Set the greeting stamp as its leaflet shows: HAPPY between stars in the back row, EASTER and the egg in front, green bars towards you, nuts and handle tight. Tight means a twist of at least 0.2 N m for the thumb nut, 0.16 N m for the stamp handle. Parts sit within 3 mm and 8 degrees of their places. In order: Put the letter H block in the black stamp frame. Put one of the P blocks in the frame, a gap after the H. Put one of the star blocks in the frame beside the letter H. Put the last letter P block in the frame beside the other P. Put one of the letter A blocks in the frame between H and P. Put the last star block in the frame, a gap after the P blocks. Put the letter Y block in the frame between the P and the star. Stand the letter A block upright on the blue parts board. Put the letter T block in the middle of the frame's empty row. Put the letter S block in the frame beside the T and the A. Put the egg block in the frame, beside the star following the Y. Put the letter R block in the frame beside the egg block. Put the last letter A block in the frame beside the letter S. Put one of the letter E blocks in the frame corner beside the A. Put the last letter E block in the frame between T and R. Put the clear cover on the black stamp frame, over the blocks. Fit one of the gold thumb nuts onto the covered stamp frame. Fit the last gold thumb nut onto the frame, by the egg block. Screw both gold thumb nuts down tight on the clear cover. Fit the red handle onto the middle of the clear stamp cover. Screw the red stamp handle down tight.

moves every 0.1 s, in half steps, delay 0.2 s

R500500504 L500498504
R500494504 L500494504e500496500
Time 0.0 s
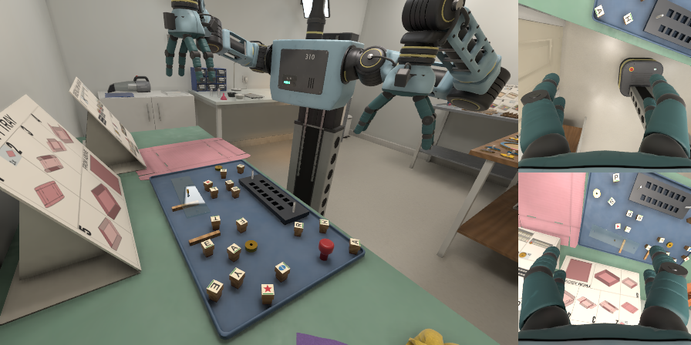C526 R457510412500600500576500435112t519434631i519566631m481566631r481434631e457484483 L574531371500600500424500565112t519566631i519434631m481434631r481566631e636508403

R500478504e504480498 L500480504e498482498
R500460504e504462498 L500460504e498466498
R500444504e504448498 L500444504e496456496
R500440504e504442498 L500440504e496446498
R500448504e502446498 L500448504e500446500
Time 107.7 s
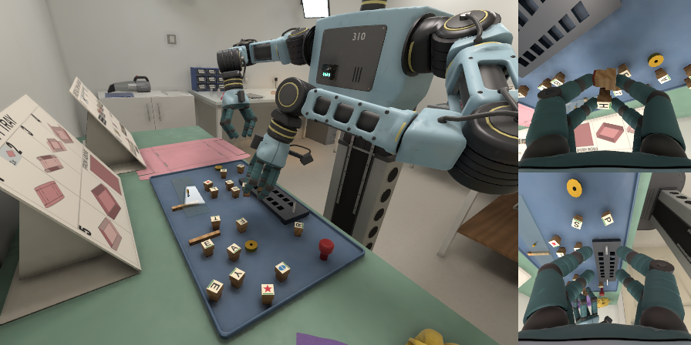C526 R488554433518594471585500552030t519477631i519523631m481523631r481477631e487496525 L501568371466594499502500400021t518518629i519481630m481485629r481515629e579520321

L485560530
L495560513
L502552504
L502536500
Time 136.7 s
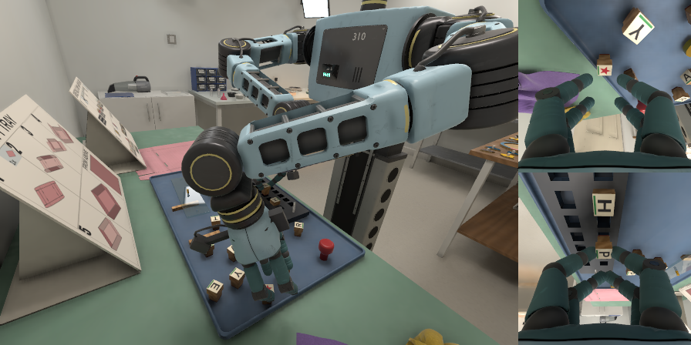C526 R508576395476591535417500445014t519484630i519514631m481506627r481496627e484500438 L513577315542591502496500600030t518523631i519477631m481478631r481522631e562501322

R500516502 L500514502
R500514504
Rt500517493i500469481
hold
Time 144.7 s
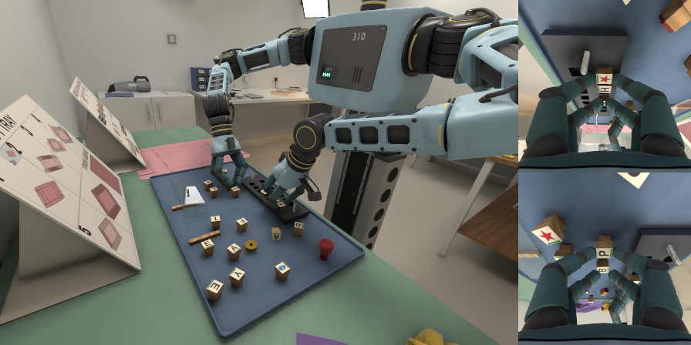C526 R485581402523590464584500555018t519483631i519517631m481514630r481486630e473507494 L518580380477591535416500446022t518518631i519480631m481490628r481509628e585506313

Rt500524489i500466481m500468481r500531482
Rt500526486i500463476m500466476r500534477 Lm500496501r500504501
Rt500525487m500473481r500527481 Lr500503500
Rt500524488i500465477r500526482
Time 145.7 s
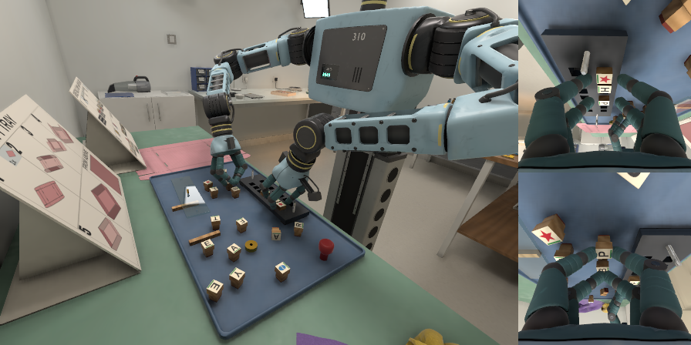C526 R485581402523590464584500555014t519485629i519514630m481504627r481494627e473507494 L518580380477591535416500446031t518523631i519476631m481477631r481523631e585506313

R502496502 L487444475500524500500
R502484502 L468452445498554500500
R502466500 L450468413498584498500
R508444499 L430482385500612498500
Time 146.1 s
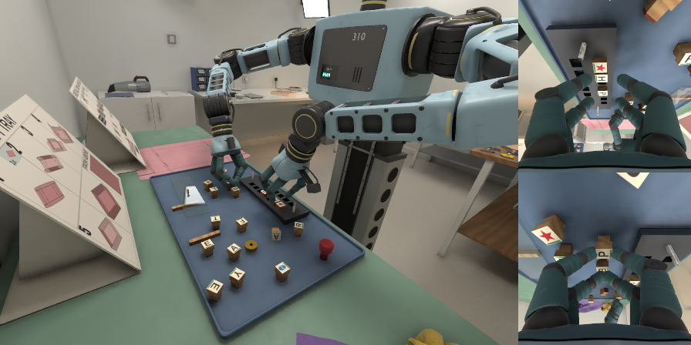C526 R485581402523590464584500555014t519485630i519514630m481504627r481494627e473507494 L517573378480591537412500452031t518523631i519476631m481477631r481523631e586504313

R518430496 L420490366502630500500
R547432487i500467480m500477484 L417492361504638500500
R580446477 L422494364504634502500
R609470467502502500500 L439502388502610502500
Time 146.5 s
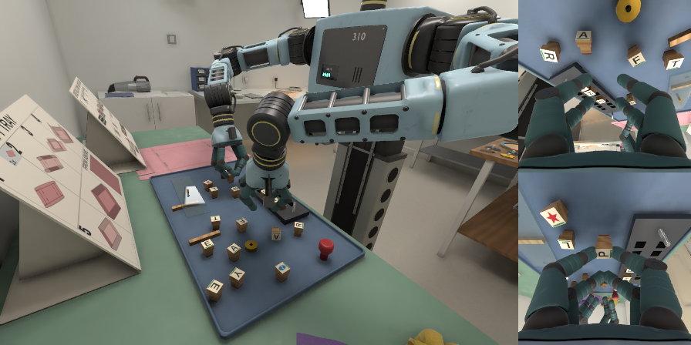C526 R487573401523590464584501555014t519485630i519514630m481504627r481494627e473504495 L506571360505591541400501509031t518523631i519477631m481477631r481523631e577501314

R618492462t500521490m500477485r500523485e491508437 L456514418500582502500
R599516470 L478524452498548500500
R570534480 L491528477
R539540489 L499522492496510500500
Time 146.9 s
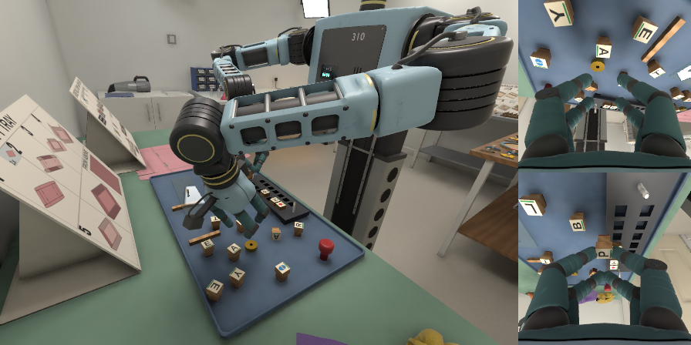C526 R502568396522591465584500554014t519485630i519514630m481504627r481494627e471504490 L497571342526590534422499562031t518523631i519477631m481477631r481523631e558502325

R520538496
R508526501
hold
hold
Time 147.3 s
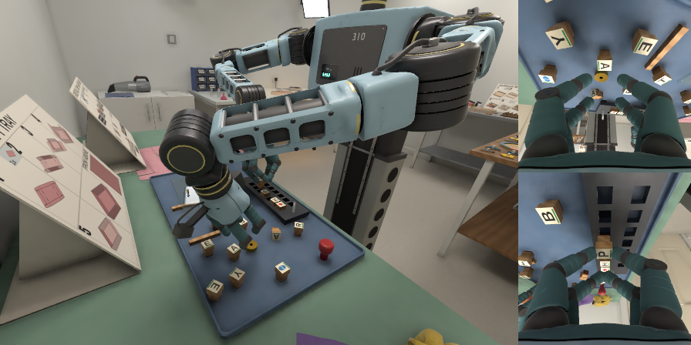C526 R509574394523591465584500554014t519485630i519514630m481504627r481494627e472507484 L496575340529590532426500567031t518523631i519477631m481477631r481523631e554504329

hold
hold
R500500500 L502506500500498500500
R500502500 L502514500
R502508500500498500500 L502522500
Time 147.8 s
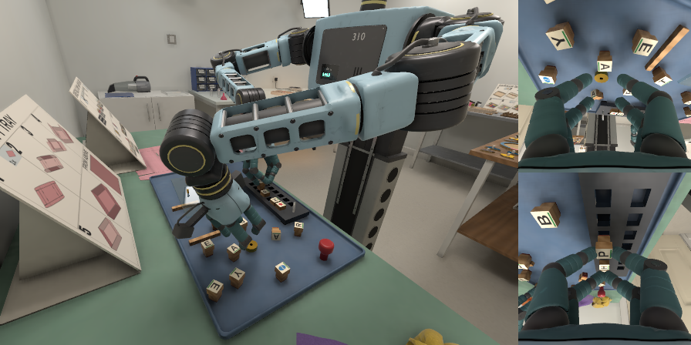C526 R509575394523591465584500554014t519485630i519514630m481504627r481494627e472508484 L496575340528591531426500567031t518523631i519477631m481477631r481523631e554504329

R502512502 L502528502500498500500
R502516502 L502528502
R502518502 L502524502
R502518502
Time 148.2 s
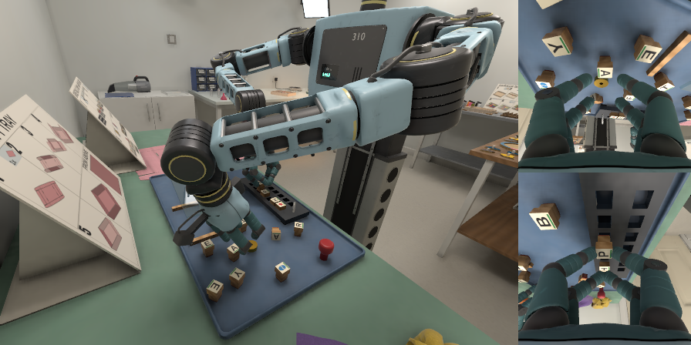C526 R509577394523591465584500554014t519485630i519514630m481504627r481494627e472508484 L496579340528591532425500567031t518523631i519477631m481477631r481523631e554505330

R502514502
hold
R500504500 L502500502
hold
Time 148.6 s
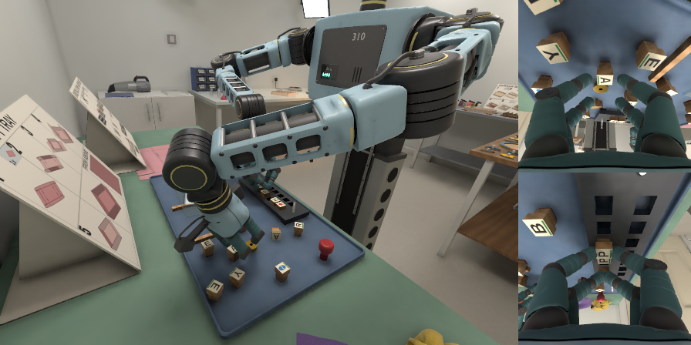C526 R509580394523591465584500555014t519485630i519514630m481504627r481494627e472510484 L496581340528591532425500566031t518523631i519477631m481477631r481523631e553507331

hold
hold
Rt500516494i500474486m500482489r500518490 Lt500494500i500505500m500505500r500494500
Rt500505498i500491496m500494497r500506497 Lt500490500r500490500
R502500502t500499500i500501500m500501500r500499500 Lt500495500i500505500m500505500r500493500
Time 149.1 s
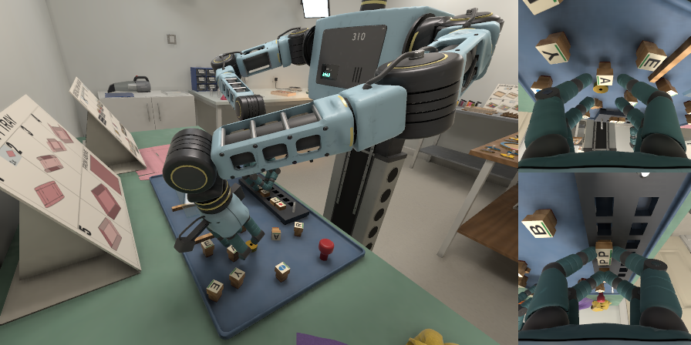C526 R509580394523591465584500555014t519485630i519514630m481504627r481494627e472510483 L496581340528591532425500566030t518523631i519477631m481477631r481523631e553507331

Rt500497500i500503500m500503500r500497500 L502500502t500495500i500505500m500505500r500495500
Rt500495500i500505500m500505500r500495500 Lt500497500i500505500m500505500r500497500
Rt500493501i500506501m500512502r500489502 Lt500499500i500503500m500502500r500499500
Rm500513503r500488503 Lt500490496i500515494m500514494r500486494
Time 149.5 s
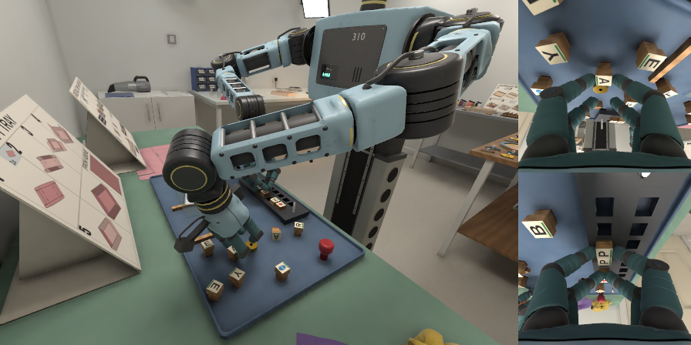C526 R509580394523591465584500555019t519482630i519517630m481507628r481492628e472510483 L496581340528591532425500566018t518516631i519482631m481483631r481515631e553507331

Rt500498501m500512503r500490503 Lt500482491i500528485m500525486r500474486
Ri500502500m500508502r500493502 Lt500480490i500530484m500526485r500473485
Lt500482491i500528485m500517490r500482490
Lt500483493i500527487m500515492r500484492
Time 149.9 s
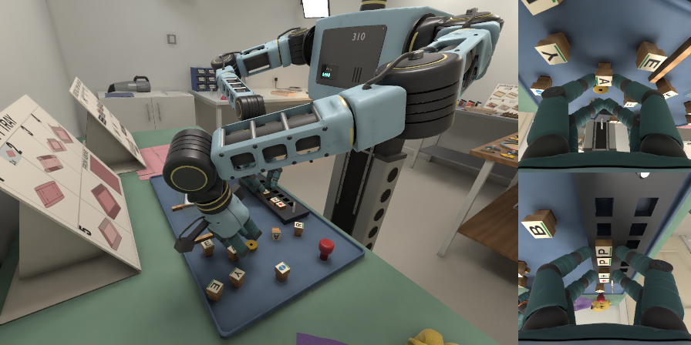C526 R509580394523591465584500555030t519477631i519522631m481519630r481480630e472510484 L496581340528591532425500566014t518514630i519484631m481494627r481505627e553507331

Lt500484493i500526487m500515493r500485492
R502496500m500501500r500499500 Lm500514493r500486492
R502486500 Lt500485493i500525488m500514493r500487492
R500470500500502500500 Lt500485494i500524489m500513493r500487493
R492454503500508500500 Li500523490m500512494r500488494
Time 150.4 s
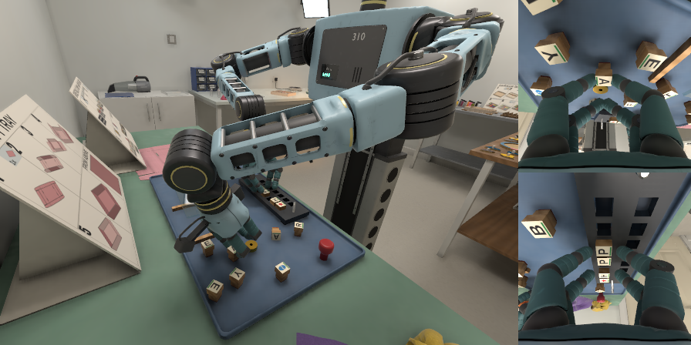C526 R509580394523591465584500555030t519477631i519523631m481522631r481478631e472510484 L496581340528591532425500566014t518514630i519484631m481494628r481504627e553507331

R478444505500520500500 L502496502t500486495
R444452506500548500500 L502482502i500522490m500511494r500489494
R409466511500578500500e501482544 L502464502t500487495m500511495
R373482515500608500500e504486548 L505442506500496500500i500521491m500510495r500490495
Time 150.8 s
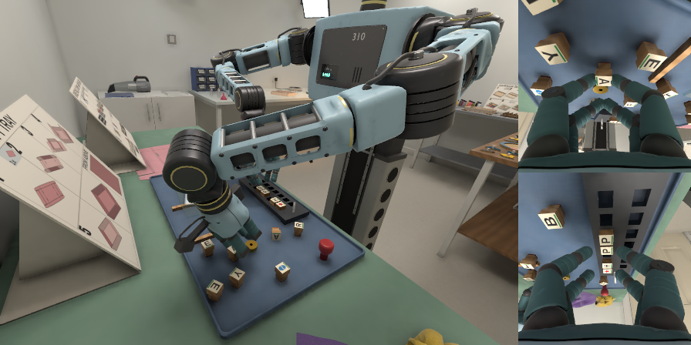C526 R507573394521591463587500549030t519477631i519523631m481523631r481477631e472508485 L496581340528591532425500566014t518514631i519484631m481494628r481505628e553507331

R351492519500626500500 L508428517500488500500t500488495i500520492m500509496r500491496
R344496522498634500500 L518432548500466500500i500519492m500508496r500492496
R350500525498628502500 L530444583500440500500t500489496i500518493e562476446
R380510522498604502500 L542464620502412500500m500507497r500493497e582484442
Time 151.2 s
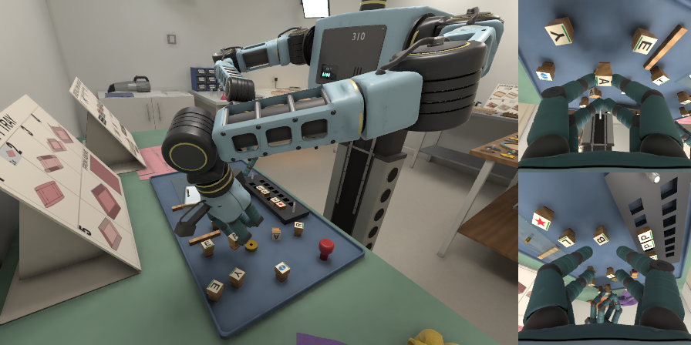C526 R487570396499591459600499495030t519477631i519523631m481523631r481477631e472505492 L496573341527591532423500564014t518514631i519484631m481493628r481505628e555504328

R413520516500576502500 L553480647502392500500t500490496e588488445
R451526510500546502500 L559490664504380500500i500517493m500506497
R476526505 L562494670504376502500r500494497
R492520503 L559500662506382501500
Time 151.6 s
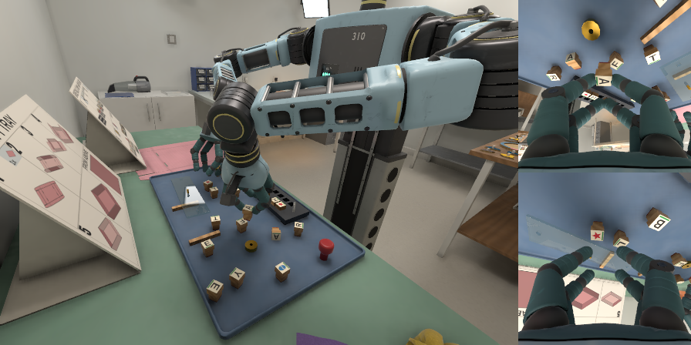C526 R467572399477591465582499443030t519477631i519523631m481523631r481477631e473507494 L501568359509592539403500523014t518514631i519483631m481493628r481505628e567500319

L553506647508394501500
L541518612508420501500i500516493
L527532575508448501500
L515538541
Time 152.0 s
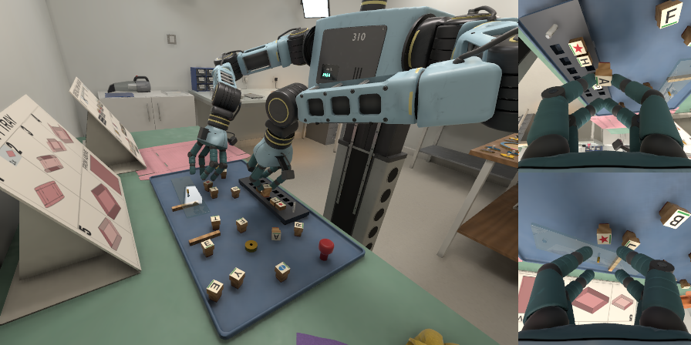C526 R465575400474591467578500438030t519477631i519523631m481523631r481477631e473509493 L509568383484592536408499461014t518514631i519483631m481493628r481505628e575500315

L508538519504488500500i500517493
L505526507
hold
hold
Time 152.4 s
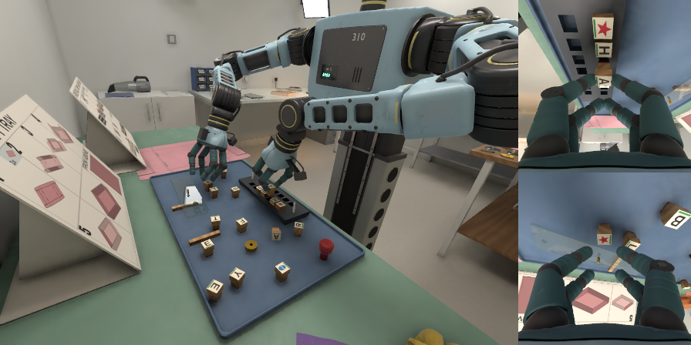C526 R465575400474591467578500438030t519477631i519523631m481523631r481477631e473509493 L511574390478591536416500446014t518514631i519483631m481493628r481505628e573503316

hold
hold
R502506502 L502502500
R500514502 L500504500500498500500
R502522502 L500508500
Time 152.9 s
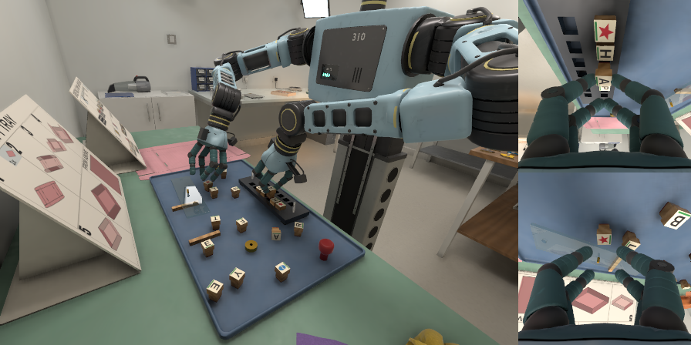C526 R465575400474591467579500438030t519477631i519523631m481523631r481477631e473509493 L511575390478591536416500446014t518514631i519483631m481493628r481505628e573504317

R502528502 L500512500
R502526500 L502516500
R500522500 L502520500
R502514502 L502518502
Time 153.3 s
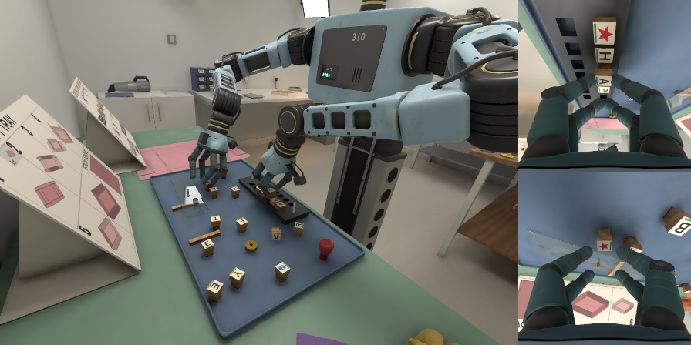C526 R465579400474591467579500438030t519477631i519523631m481523631r481477631e474510492 L511577390477591536416501445014t518514631i519483631m481493628r481505628e573505317

R502508502 L502516502
hold
hold
hold
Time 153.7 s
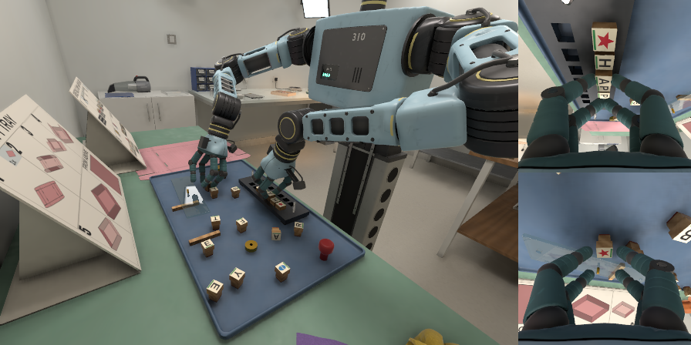C526 R465581400474591467579500438030t519477631i519523631m481523631r481477631e474512492 L511580390477591536416501445014t518514631i519483631m481493628r481505628e573507317

hold
Rt500505500i500494500m500495500r500505500 Lt500493497i500513495m500505498r500495497
Ri500490500 Lt500497499i500505498m500502499r500498499
Rt500505500i500495500m500495500r500505500 L502500500t500501500i500499500m500499500r500501500
Rt500505500i500495500m500495500r500505500 Lt500503500i500497500m500497500r500503500
